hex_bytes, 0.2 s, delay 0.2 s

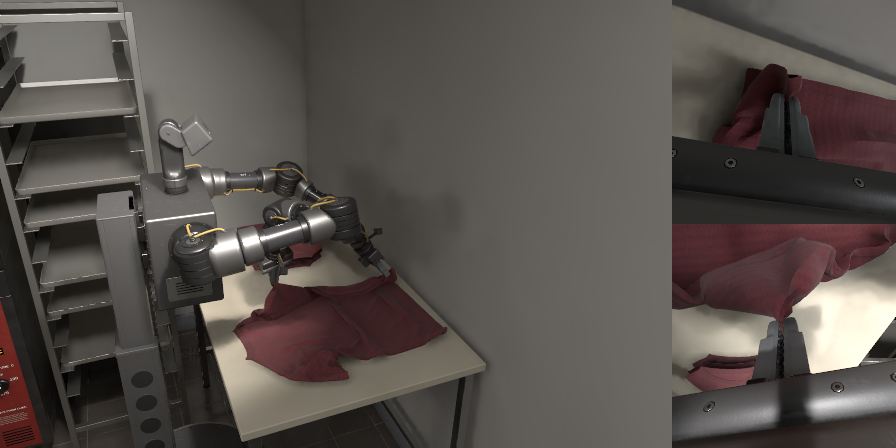R -196 927 1541, -10 94 32, -82 11 -56, 3. L 189 1013 1732, 61 79 3, 35 -24 -91, 3. Base. Camera 1079, 0 43 90, 100 -1 0

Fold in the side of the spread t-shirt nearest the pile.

9548508C77F67C276DF327CA84A865800800800F3C800800800
